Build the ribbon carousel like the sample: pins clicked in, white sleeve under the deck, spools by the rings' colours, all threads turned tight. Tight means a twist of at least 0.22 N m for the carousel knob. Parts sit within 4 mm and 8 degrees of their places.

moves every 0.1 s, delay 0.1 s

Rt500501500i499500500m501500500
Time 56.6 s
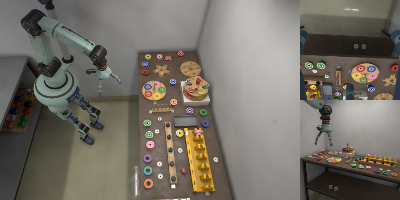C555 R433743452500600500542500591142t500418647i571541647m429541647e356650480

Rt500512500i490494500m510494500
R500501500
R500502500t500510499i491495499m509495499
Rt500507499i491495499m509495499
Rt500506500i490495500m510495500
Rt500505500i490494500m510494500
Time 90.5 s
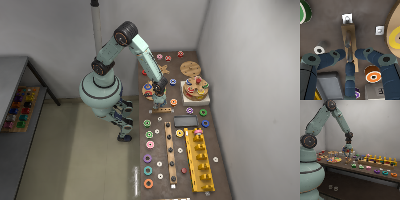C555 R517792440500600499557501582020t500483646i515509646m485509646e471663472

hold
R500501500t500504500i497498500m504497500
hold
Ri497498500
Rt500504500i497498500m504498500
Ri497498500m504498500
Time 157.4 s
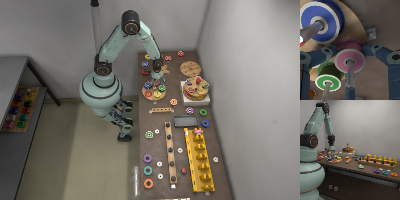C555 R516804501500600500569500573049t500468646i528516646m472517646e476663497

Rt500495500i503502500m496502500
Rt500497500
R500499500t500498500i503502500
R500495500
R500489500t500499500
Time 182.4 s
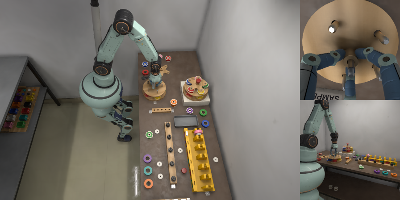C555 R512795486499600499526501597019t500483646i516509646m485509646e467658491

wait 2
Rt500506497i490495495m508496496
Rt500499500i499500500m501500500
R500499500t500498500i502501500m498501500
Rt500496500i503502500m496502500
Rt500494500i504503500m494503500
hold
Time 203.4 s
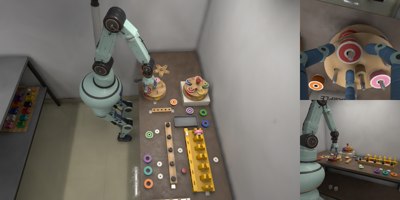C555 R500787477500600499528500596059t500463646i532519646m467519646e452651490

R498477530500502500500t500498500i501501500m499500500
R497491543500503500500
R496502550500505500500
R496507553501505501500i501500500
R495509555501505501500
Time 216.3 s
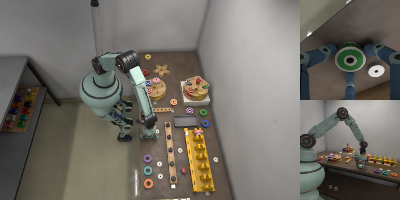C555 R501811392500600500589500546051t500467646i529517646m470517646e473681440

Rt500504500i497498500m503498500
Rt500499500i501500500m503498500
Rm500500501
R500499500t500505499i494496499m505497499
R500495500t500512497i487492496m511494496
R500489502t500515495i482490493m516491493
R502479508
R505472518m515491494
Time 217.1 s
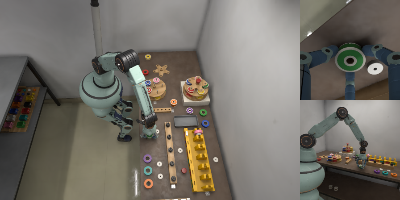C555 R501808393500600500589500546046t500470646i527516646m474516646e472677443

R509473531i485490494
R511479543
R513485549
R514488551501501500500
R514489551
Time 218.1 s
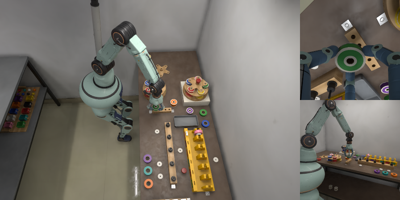C555 R514790441500600499589500546046t500470646i527516646m474516646e467660475

R514489551
R514488551
R514488551
R513489549
R513492545
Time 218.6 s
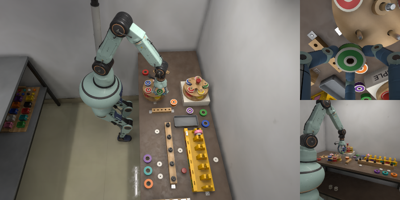C555 R522783470500600499589500545046t500470646i527516646m474516646e464656487

R512494540
R509500531
R506505521501500500500
R503507510
R501506502
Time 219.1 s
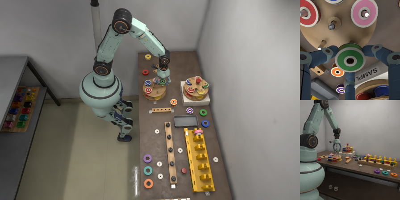C555 R527783487500600499589500545046t500470646i527516646m474516646e466657491

hold
hold
R500500500
hold
R500501500
R500504500
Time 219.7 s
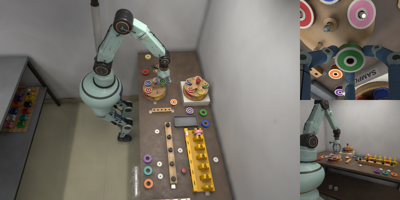C555 R527784487500600500589500545046t500470646i527516646m474516646e467658491

R500507500
R500509500
R500511500
R499514500
R500516499
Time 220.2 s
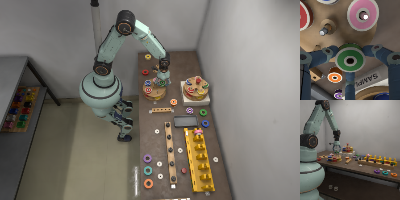C555 R526790487500600500589500545046t500470646i527516646m474516646e471660491

R500516499
R500515500
R500510500
R500507500
hold
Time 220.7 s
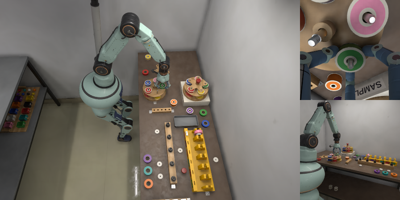C555 R526796487500600500589500545046t500470646i527516646m474516646e475663491

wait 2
Rt500507498i492495497m507495498
R500499500t500501500i499500500m501500500
Rt500498500i502501500m498501500
Rt500496500i503502500m497502500
Rt500494500i505502500m495502500
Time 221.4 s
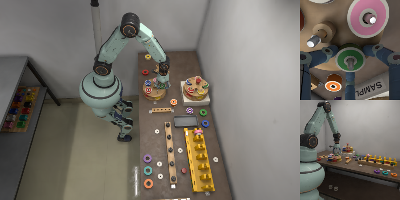C555 R526796487500600500589500545050t500468646i529518646m472517646e475663491

Rt500495500
hold
R500499500i501500500
R500495500
R500490500
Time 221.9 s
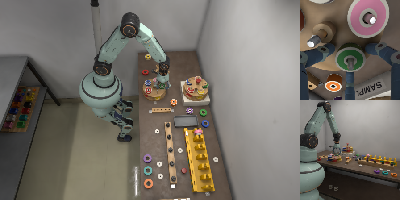C555 R526796487500600500589500545060t500462646i533519646m468519646e475662491

R500480500
R500471502
R497469511500497501500
R493473522500494501500
R490486535500491500500
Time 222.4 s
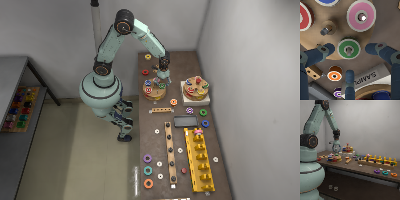C555 R526783490500600500588500547060t500462646i533519646m468519646e464656493

R487497545500488500500t500499500i501500500m499501500
R486504549500487500500
R486506549500487500500
R485507550501487501500
R485507550501487501500
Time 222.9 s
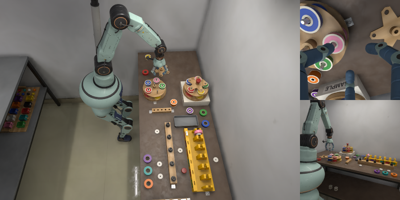C555 R518782515500600499575501566061t500461646i534519646m467519646e461655501

R486507549501487500500
R486507549501487500500
R486507549501487500500
R486507549501487500500
R486507549501487501500
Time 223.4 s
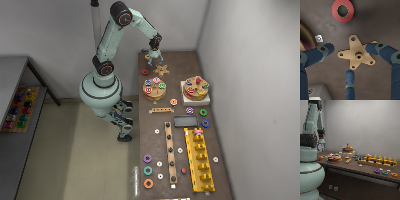C555 R510786543501600499556500583061t500461646i534519646m467519646e463658511

R486507549501487501500
R486507549501487500500
R486507549501487500500
R487508544501489500500
R489509538500490500500
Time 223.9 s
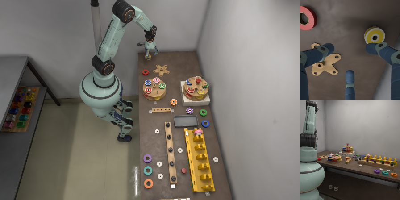C555 R502790570500600499534501594061t500461646i534519646m467519646e465664526

R492511527500493500500
R496512517501496500500
R498510508
R499506502
R500503500
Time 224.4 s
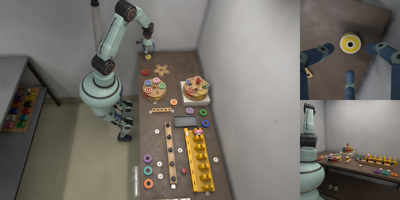C555 R499796581500600499525500597061t500461646i534519646m467519646e467668532

hold
hold
hold
R500504499
R500511499
R500521500
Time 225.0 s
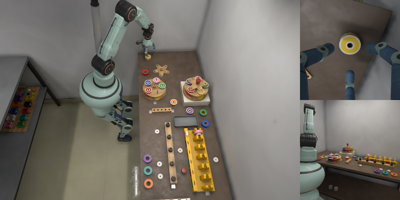C555 R499797580500600500526500597061t500461646i534519646m467519646e468669533

R501527501
R501526500
R500520500500499500500
R500513500
R500507500
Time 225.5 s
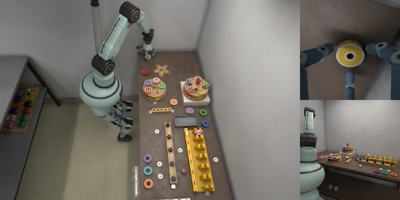C555 R499810580500600499525501597061t500461646i534519646m467519646e472676539

hold
hold
hold
R500501500t500505500i496498500m504498500
hold
R500501500t500505500i496498500m504498500
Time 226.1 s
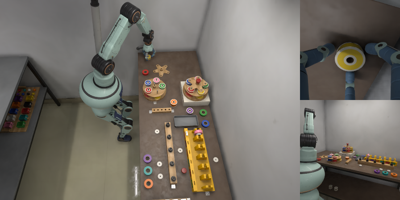C555 R499811580500600500525500597055t500465646i531518646m469518646e472676539

Rt500505500i496498500m504498500
Rt500505500i496498500m504498500
Rt500505500i496498500m504498500
Rt500502499i497498499m502498499
Rt500507498i491494497m509494497
R500499500t500512496i485491494m515491494
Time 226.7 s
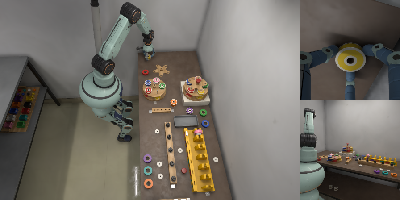C555 R499811580500600500525500597048t500469647i528516646m472516646e473676539

R500495500t500513495i484490493m516490493
R500489498i484491494m515491494
R501478491
R503470481
R505471467
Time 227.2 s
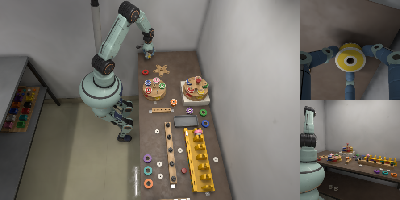C555 R500802576500600500525500597046t500470646i527516646m473516646e469670533

R507478455
R508483449
R508486448
R508487448
R509487448
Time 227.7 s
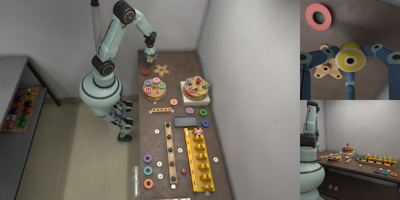C555 R504792549500600500525500597046t500470646i527516646m473516646e465660514

R509486448
R508486448
R508487448
R509487448
R509486447
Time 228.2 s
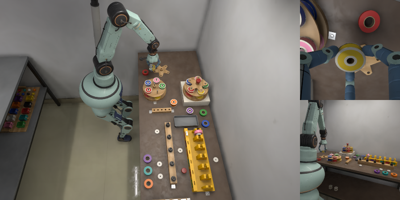C555 R509785520500600500525500597046t500470646i527516646m473516646e458654500

R509486447
R509486448
R510486447
R509487447t500512496i485490494m516492494
R509490448
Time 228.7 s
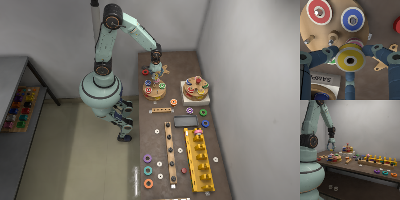C555 R514777491500600500525500597046t500470646i527516646m473516646e452652493

R509499451
R508509458
R506516473500500500500
R503519487
R501514496
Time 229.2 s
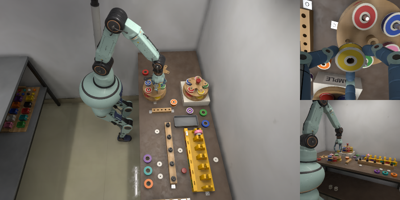C555 R517782472500600501525499597046t500470646i528516646m474516646e460654487

R500508499499500500500
R500504500
hold
hold
hold
R501503499
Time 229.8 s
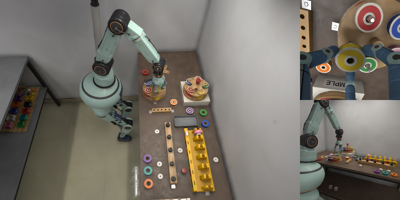C555 R517784472500600500525500597046t500470646i528516646m474516646e462655487

R501507499
R501510499
R500512500
R500513500
R500515500
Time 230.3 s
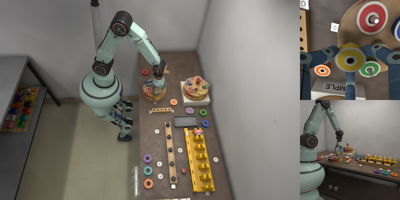C555 R517790472500600500525500597046t500470646i528516646m474516646e466657486

R500516500
R500515500
R500511500
R500506500
R500503500
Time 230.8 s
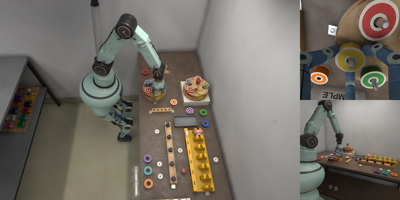C555 R517796472500600500525500597046t500470646i528516646m474516646e471660485

Ri483491494m515491494
hold
hold
Rt500506498i492495497m508495497
R500499500t500499500i500499500m501500500
Rt500498500i502501500m498501500
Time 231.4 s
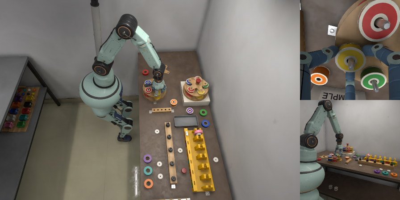C555 R517796472500600500525500597047t500469646i528516646m473516646e471660485

Rt500496500i503502500m497502500
Rt500496500i503502500m496502500
hold
R500499500t500497500
R500495500i501501500m498501500
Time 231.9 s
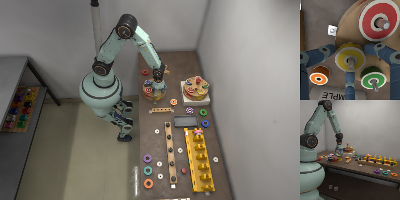C555 R517796472500600500525500597057t500464646i532518646m469518646e471660485

R500490500
R500480500
R500471502
R501469511
R503472522500501500500
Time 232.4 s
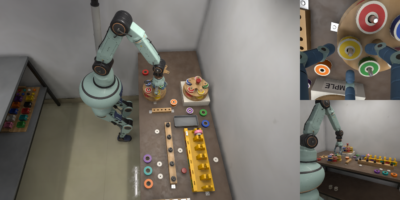C555 R517784474501600500525500597059t500463646i532519646m468519646e462655488

R506484535
R508494546500501501500t500505500i495497500m504497500
R508501551500502501500t500511500i490494500m509494500
R508504551m509494500
R508504550501501500500t500503499i496498499m504498499
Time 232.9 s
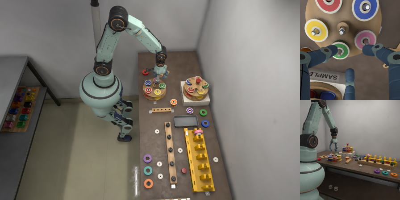C555 R521781498500600499528501596042t500472646i525514646m474515646e461655495

R508504550501502500500t500502500i498499500m503499500
R508504551t500503499i496498499m504498499
R508505550501501500500t500509498i490494497m510494497
R508505550501501500500t500501500i499499500m501499500
R508506549501502500500t500504499i494497498m505497498
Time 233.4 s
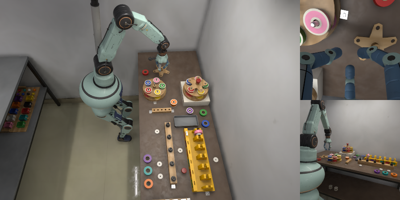C555 R526783526500600499530501595027t500478645i518510644m482510644e468659504

R507510544t500496502i505503502m496503502
R506515535
R504517522
R502517510m498501501
R501512503
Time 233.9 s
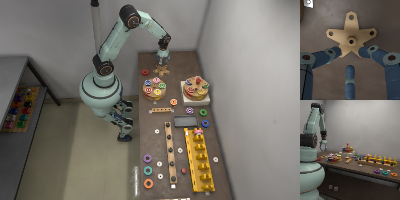C555 R528791542499600499531501595035t500474647i522513646m478513646e475665513

R500507500500501499500
hold
R500501500500500500500
R500500500
hold
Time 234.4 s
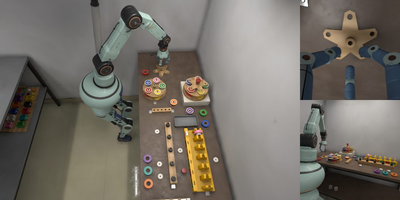C555 R528792542500600499532501595036t500474647i522513646m478513646e476666514

hold
R500503500
R500508500
R500517500
R500524500
R500527500
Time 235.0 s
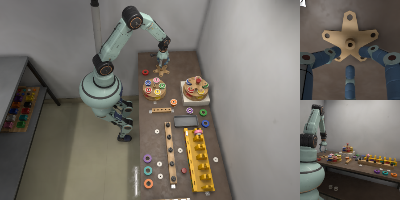C555 R528798542500600499532501595036t500474647i522513646m478513646e480670515

R500526500
R500521500
R500514500
R500509500
R500505500
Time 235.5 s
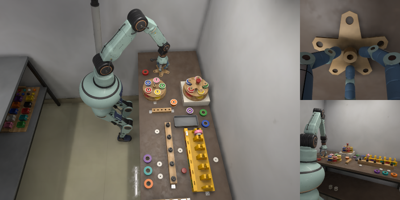C555 R528809542500600499532501595036t500474647i522513646m478513646e485675518

R500502500
hold
hold
Rt500505500i496498500m504497500
R500501500
Rt500505500i496498500
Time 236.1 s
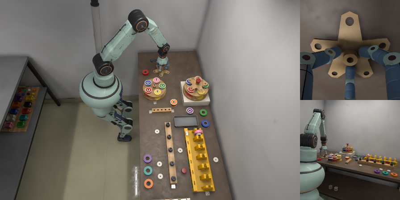C555 R528810542500600499532500595032t500476647i521512646m479512647e485675518

Rt500505500i496498500m504498500
Rt500505500i496498500m504498500
Rt500505500i496497500m504498500
Rt500500499i500499500m502499500
Rt500506497i494496497m506496497
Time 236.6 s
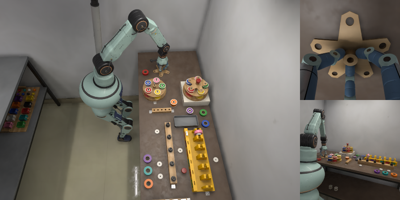C555 R528810542500600499532500595022t500482647i517510647m484509647e485675518

R500500500t500511495i487492493m513492493
R500496500t500515493i482490490m518490490
R500489500
R499477498500501500500i483490490m516491491
R497467493500503500500
R495461483500506500500
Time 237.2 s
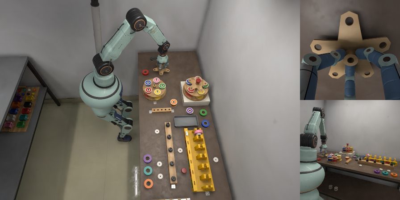C555 R528801541500600500534500594019t500483646i516510646m485509646e480670515

R492460474500510500500
R490465466500514500500
R488472461500517501500
R488479459500517501500
R488484457499518500500
